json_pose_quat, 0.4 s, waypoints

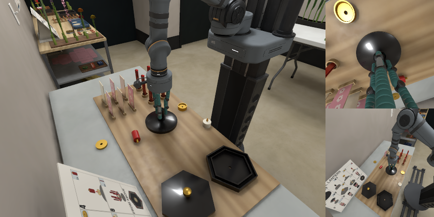R 504 47 67, 1 0 -100, -31 95 0, 28. Base. Camera 808 582 594, -39 -67 -63, -85 53 -3
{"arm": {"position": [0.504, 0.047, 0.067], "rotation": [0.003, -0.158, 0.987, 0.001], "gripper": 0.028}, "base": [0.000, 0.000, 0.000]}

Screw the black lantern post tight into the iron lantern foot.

{"arm": {"rotation": [0.003, -0.102, 0.995, 0.001], "gripper": 0.019}, "base": [0.000, 0.001, 0.000]}
